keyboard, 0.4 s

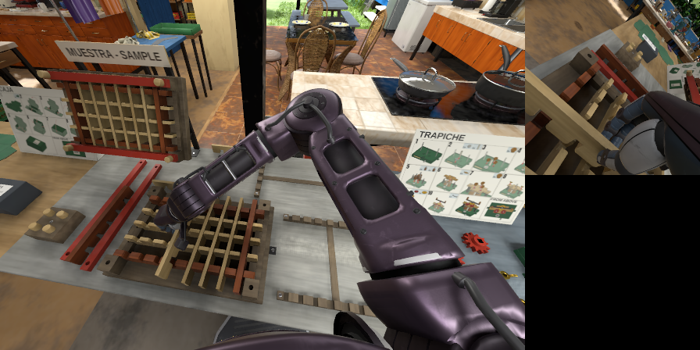R -230 478 210, 2 100 6, -99 1 16, 6, tips 12 31 105, 20 49 105, 5 49 105, -9 36 47, -18 35 43. Base. Camera 604, 0 76 65, 100 0 0

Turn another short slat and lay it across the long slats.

> a1 f2 s1 x6
